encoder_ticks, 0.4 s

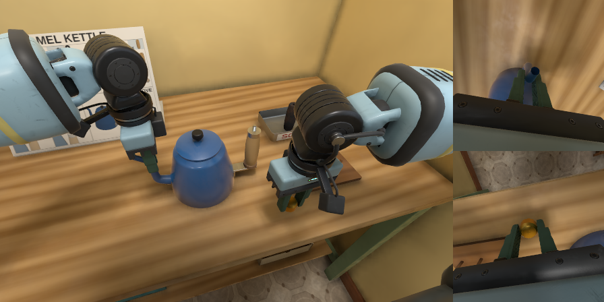R joints 127 52 -95 129 -89 87 -107, 406 -205 858, 0 1 -100, -6 100 1, 29. L joints 129 18 -92 86 96 -91 -19, 545 57 900, -1 0 -100, 100 6 -1, 14. Torso joints 332. Camera 217 -21 1235, 68 -18 -71, -25 -97 0
3488,2643,971,3510,1041,3038,829,29,3511,2257,1006,3022,3144,1011,1829,14,332

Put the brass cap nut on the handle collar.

3608,2620,1033,3450,1194,3122,689,0,3520,2257,1003,3022,3150,1011,1830,9,328
